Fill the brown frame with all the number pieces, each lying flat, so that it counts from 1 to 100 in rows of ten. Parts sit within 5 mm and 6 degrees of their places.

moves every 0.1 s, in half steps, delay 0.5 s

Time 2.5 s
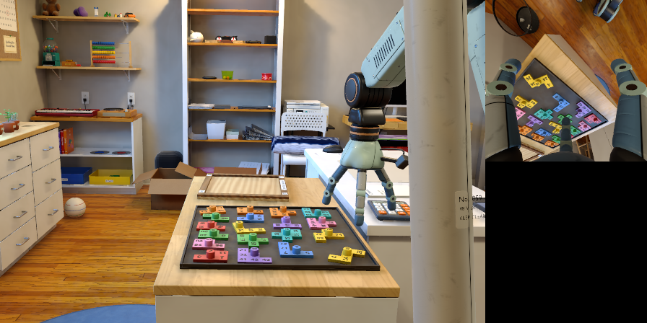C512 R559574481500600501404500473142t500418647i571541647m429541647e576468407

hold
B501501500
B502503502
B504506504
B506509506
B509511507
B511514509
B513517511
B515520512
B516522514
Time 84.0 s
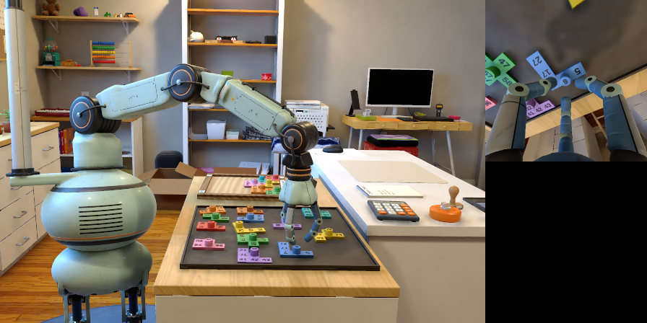C512 R531604513503600498548497413033t500475647i521512647m479512647e461514559

R500530500t500503501i497498501m502499501
R500518500t500503501m501499502
R500506500t500505500i496498500m503498500
Rt500505500i495498500m504498500
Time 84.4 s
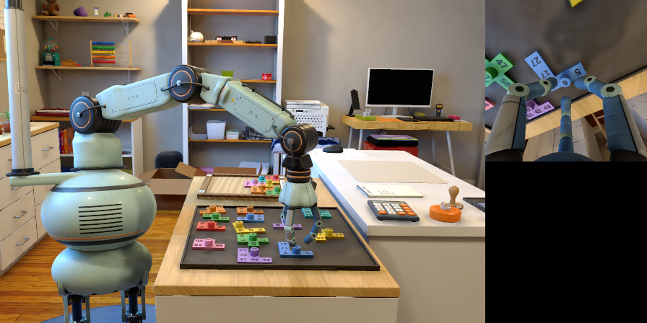C512 R531608512503600498548497413027t500478646i519511646m481511646e461516559

R500498500t500499500i499500500m505498500
R500488500m504498500
R500476500t500504498i496497497m503499498
R500464500t500509497i491494496m505497497
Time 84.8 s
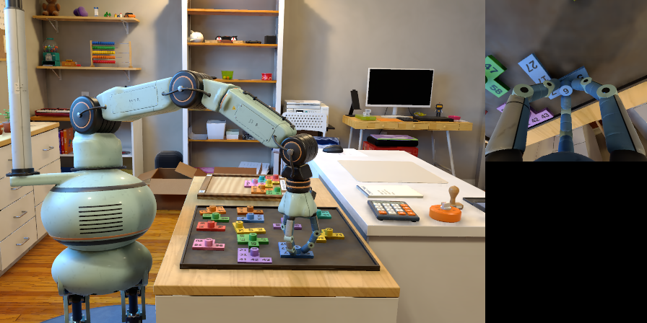C512 R531612512503600498549497413020t500482647i516509647m484509647e461518558

R499458503500498500500i493495496m503498497
R500464518500494500500t500507498i493495497m504497498
R499476538500490500500t500506498i494494497
R500484564500484500500
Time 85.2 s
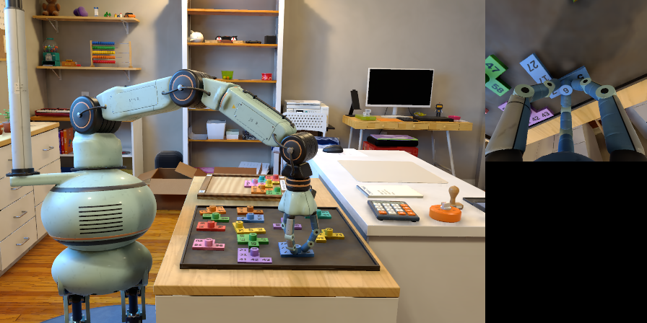C512 R531609512503600498549497413018t500481647i515509647m487507647e461516559

R500488582500476500500
R501494598500472500500
R500498605500472500500
R499500607501470502500
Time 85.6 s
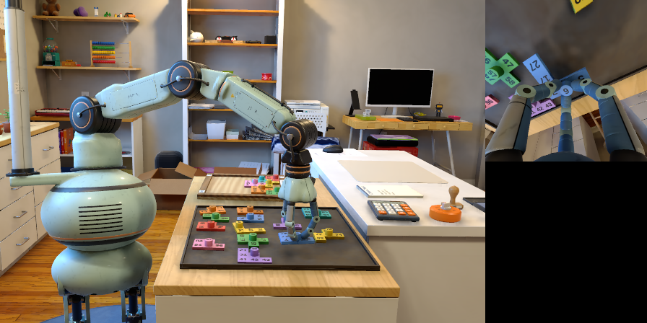C512 R531602516503600498552497415016t500484647i514510647m487508646e460509562

R499500607503470501500
R500500605502470499500
R499498607500470500500
R499498607501470502500
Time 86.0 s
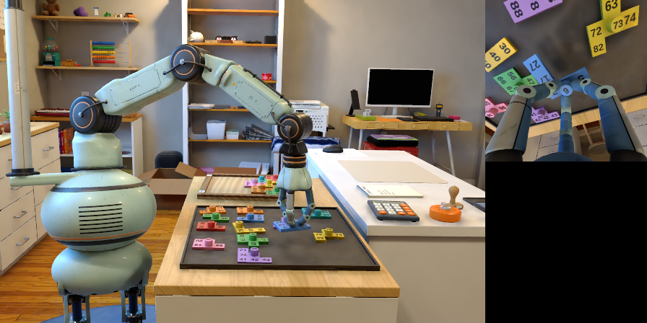C512 R531601537504600498568496426016t500483647i514509647m487508646e460499574

R501500606503470501500
R500500605502470499500
R498500606500472500500
R499500607501472502500
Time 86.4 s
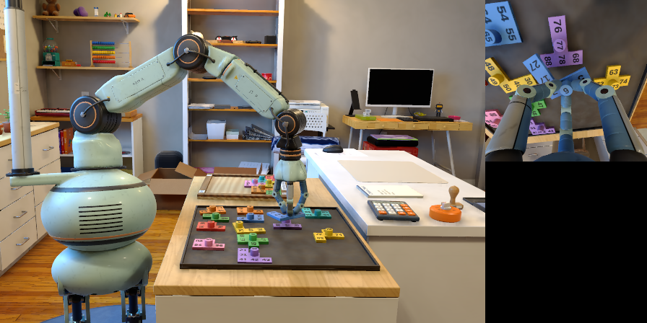C512 R531601557504600499581496442016t500483647i514509647m487508646e460493584

R501500606501470502500
R500500605502470499500t500507497i494493497m505496497
R500500605502470499500
R501498606502470499500
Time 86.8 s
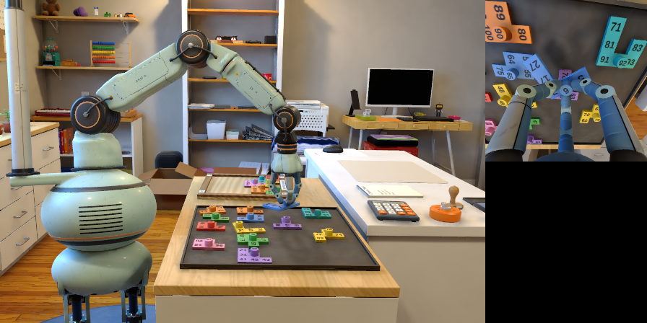C512 R531601584504600500593496464016t500483647i514509647m487508646e459489601

R501498606500470500500
R500500605501472502500
R498502606503470501500
R499500607502470499500
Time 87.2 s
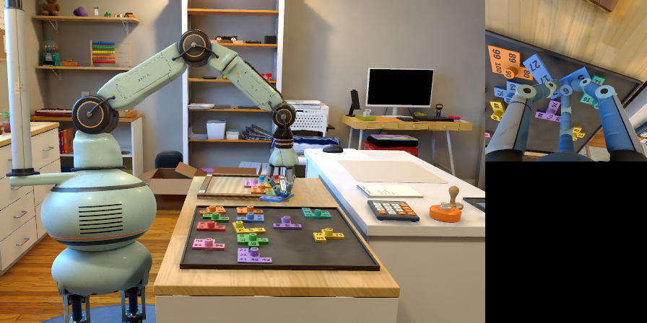C512 R531601604504600501599497483016t500483647i514509647m487508646e458489611

R501500606500470500500
R501500606500470500500
R500502605502470499500
R499504598503474501500
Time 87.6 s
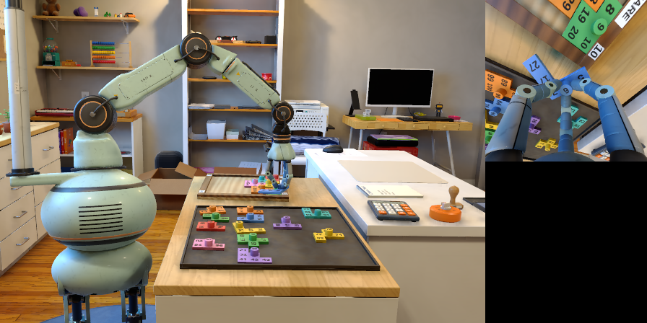C512 R531601631503600502600497509016t500483647i515509647m487508646e457491625

R500508591503476501500m503496498
R501512571500480500500i493492496m504496498
R501514547500486500500
R501508524502492499500
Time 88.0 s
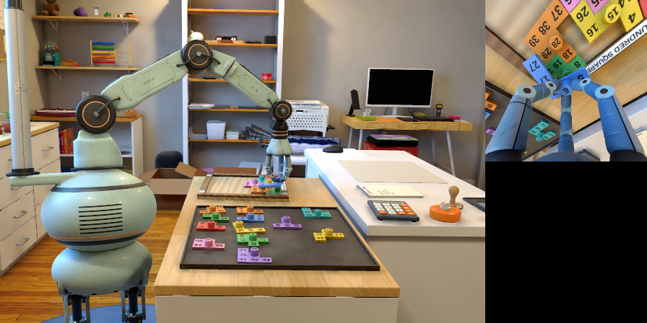C512 R532601654503600502595497531016t500483647i515509647m487507646e456496636

hold
R500500500
hold
R500500500499500503500t500508496
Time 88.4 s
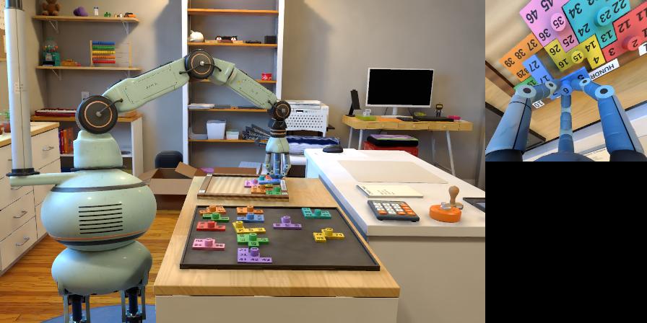C512 R532603670502600502589497545016t500483647i514509647m487507646e456504643

R504500500496502511500m505496497
R507500501494504519500
R504508500495502516500i492492495m505495497
R502516499
R500518500
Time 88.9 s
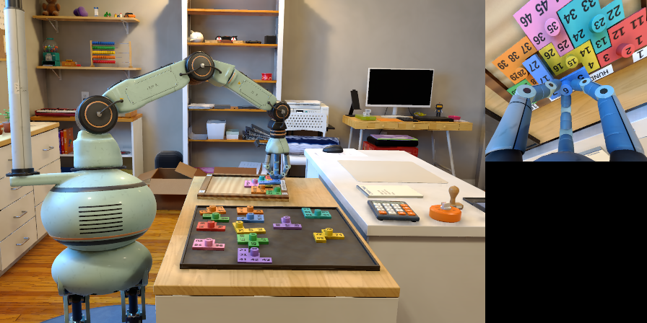C512 R532603671502600503589497546016t500483647i514509647m487507646e456504643

R498518501m505496497
R500516500
R500514500
R500514500
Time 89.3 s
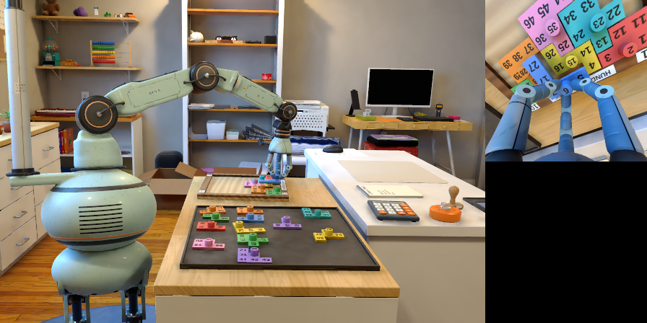C512 R533604671491600500589508545016t500483647i514509647m487507646e461514643

R500512500
hold
R500502500
hold
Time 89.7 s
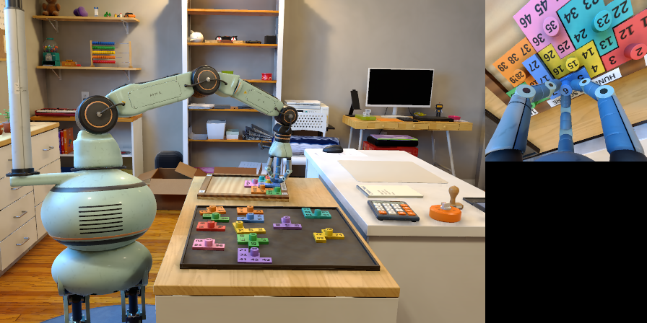C512 R532608671491600500589508545016t500483647i514508647m487507646e461516643

hold
Rt500504498i496496498m502498499
Rt500501500i499500500m501500500
Rt500498500i502501500m498501500
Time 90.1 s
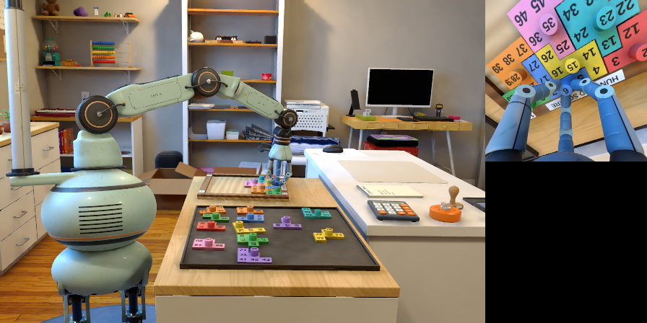C512 R532610671492600500589508545016t500483647i514508647m487507646e461517643

Rt500496500i504502500m496502500
Rt500496500m496502500
Rt500497500i503502500
Rm498502500
Ri501500499
R500490500m499501500
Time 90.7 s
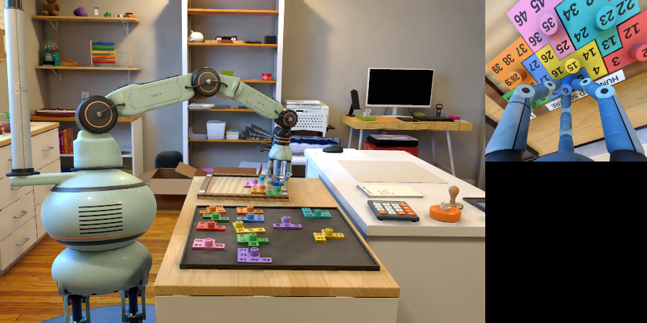C512 R532610671492600500589508545020t500481647i516510647m485508646e461517643

R500470500
R497460490t500497499i503502500m497502500
R491464478499504498500
R483474457499508498500m497502500
R477480435499510498500i501500500
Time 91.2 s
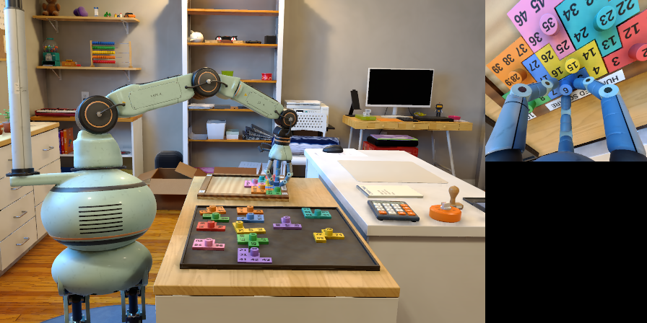C512 R532610671492600500589508545027t500478647i519511647m482510646e461516643

R471488418501512497500
R467496411501512497500
R466498408499514498500
R466500408499514498500
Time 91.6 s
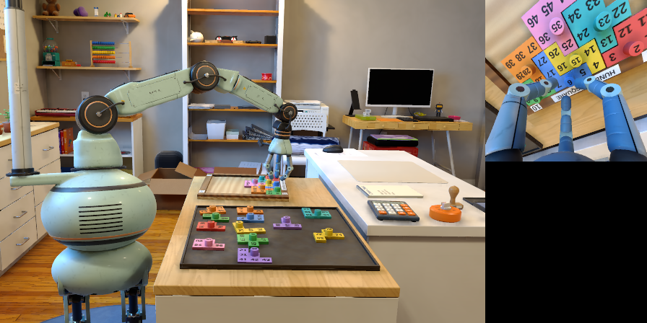C512 R531603668492600500590507543032t500475646i521512646m480512646e459507641

R465500406499514498500
R465498406497514499500
R465498406497516499500
R466500408498514496500
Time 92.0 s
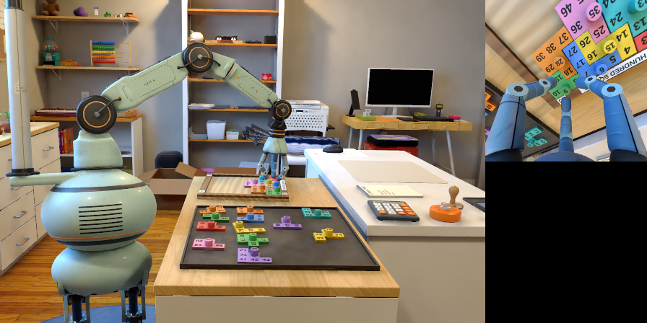C512 R525601650495600501594505535034t500475646i522512646m478513646e454492634

R467500409498514496500
R466502408499514498500
R467504411497514499500
R469508415497514499500
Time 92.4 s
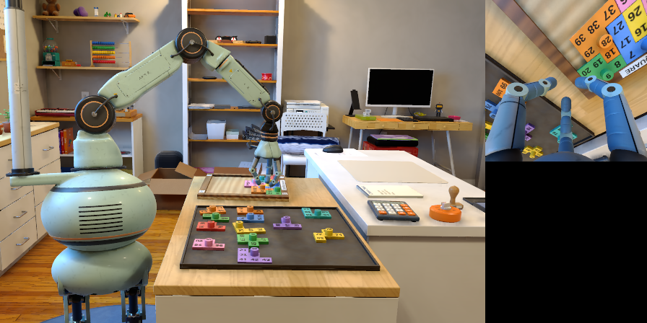C512 R517600629496600501597503524034t500475646i522512646m478513646e451483625

R474512428499510498500
R481518447499508498500
R489518470
R496510488498502501500
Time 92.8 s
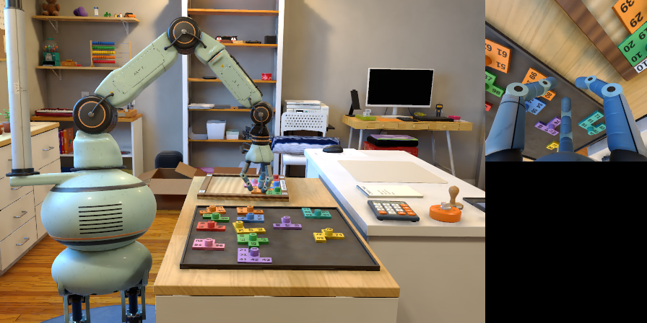C512 R509601609499600501599501513034t500475646i522512646m478513646e448477616

R499502498
hold
hold
R502516504t500501499i498499499m502499499
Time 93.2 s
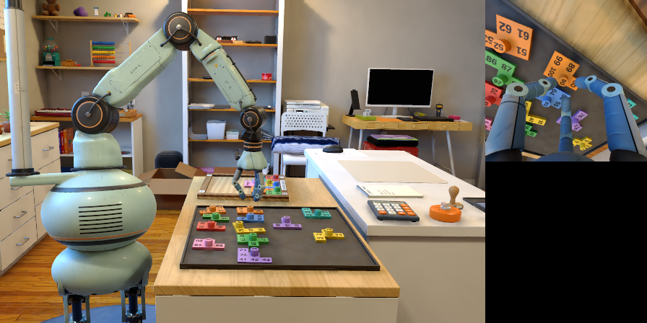C512 R504604595500600501600500506034t500475646i522512646m478513646e448477609

R504532504t500504499i494497498m506496498
R504536503t500503500i496498500m503498500
R501530502t500502501m502499501
R500518500t500502501i498499501m502499501
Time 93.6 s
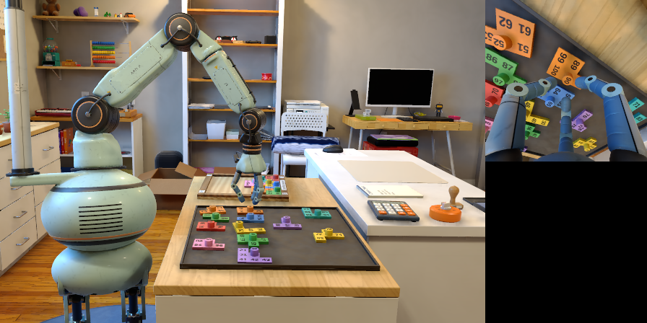C512 R504605594500600500600500506034t500475646i522512646m478513646e449477609

Rt500503501i497498501m503498501
Rt500504500i497498500m504498500
R500498500t500505500i496498500m504498500
R500488500t500505500i495497500m505497500
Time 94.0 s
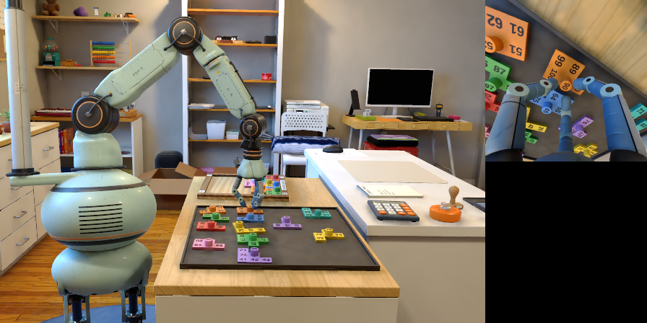C512 R504611595500600500600500506026t500478646i518510646m482510646e452481609

R500474500t500499500i500499500
R500462500t500503498i497498498m503498498
R498458501t500507496i492495495m507496495
R491464513m506497496
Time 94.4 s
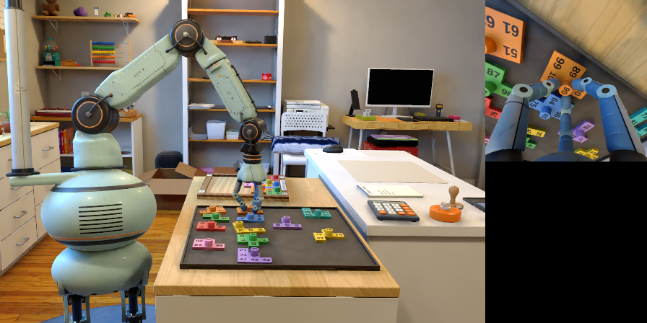C512 R505612595500600500600500506020t500481647i516509647m485509647e453481609

R482476531500502500500t500505498i494497497m505498497
R471484550
R463488565500504500500i494496497
R455494576500506500500m505497498
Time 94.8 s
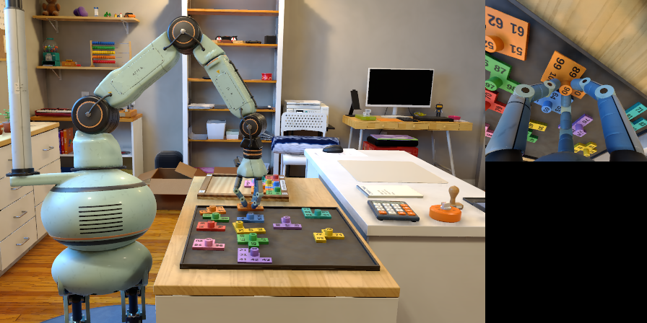C512 R505607595500600500600500506018t500481647i515508647m487507647e450478610

R453498581
R452500584500504500500
R452500584501506502500
R450500585501506502500
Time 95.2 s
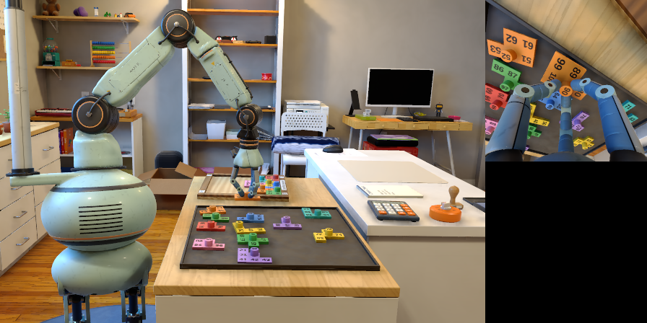C512 R500601603500600500600500505016t500483646i514509647m487508646e443472616

R451502582500504500500t500506498i493495496m506497497
R454504578500504500500m507496497
R459506571503504501500i492494496
R469510555503504501500t500506497m507496496
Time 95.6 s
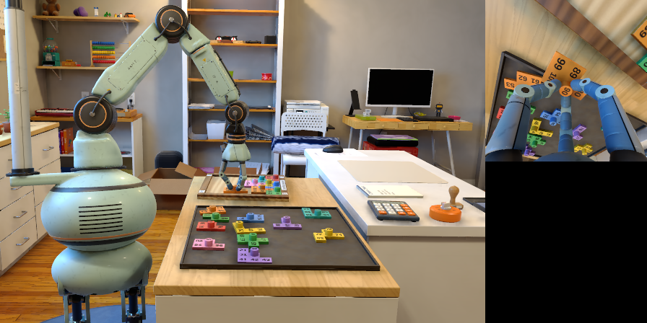C512 R490601621501600499600499501016t500483646i514508646m487508646e435469626

R478514537i492495496
R489510519t500507497
hold
R500500500
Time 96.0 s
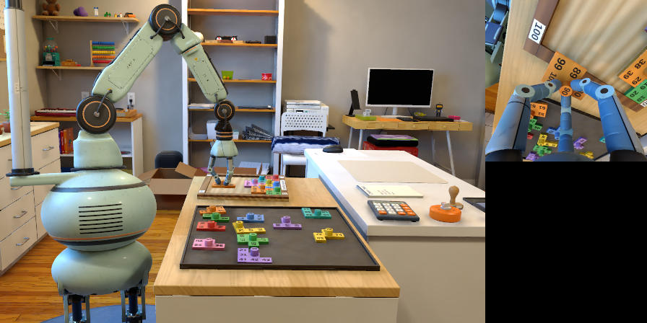C512 R480601637501600499600499497016t500483646i514508646m487508646e430468634

hold
hold
R501510502504500504500
R503520501510498506500
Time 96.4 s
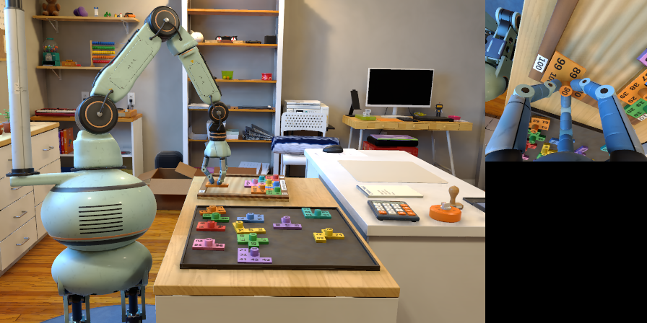C512 R475603646500600500600500496016t500483646i514508646m487507646e427469638

R503522501
R500518500
R498514501
R500514500
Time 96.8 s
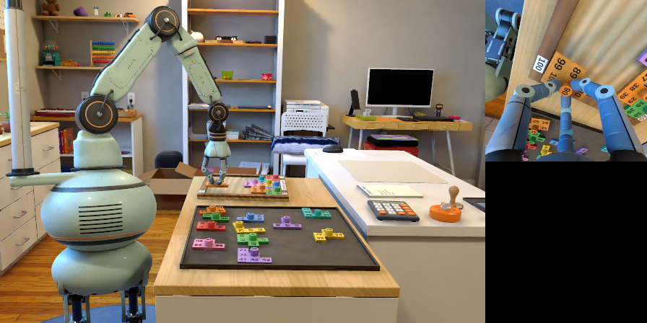C512 R475604646499600501600501496016t500483646i514508646m487507646e428469638

R499514498
R496512497
R496506497
hold
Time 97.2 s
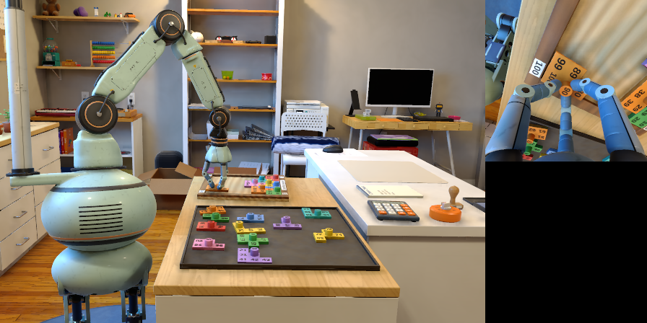C512 R475608646497600504600503497016t500483646i514508646m487507646e432472639

hold
Rt500505498i494495497m505498498
Rt500502499i498498499m502499499
Rt500499500i501501500m499500500
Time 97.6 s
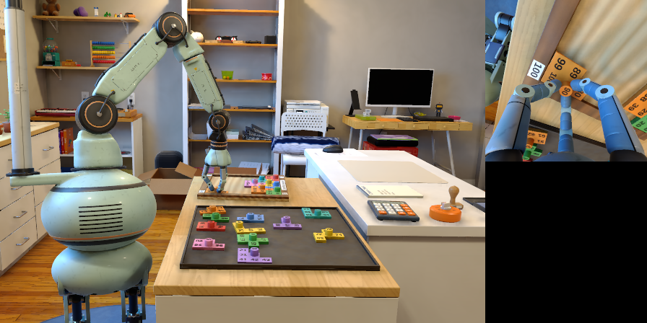C512 R475611646497600504600503497016t500483646i514508646m487507646e433473639

Rt500497500i503502500m497501500
Rt500496500i503502500m497502500
hold
Rt500499500i502501500m497502500
hold
R500498500
R500480500
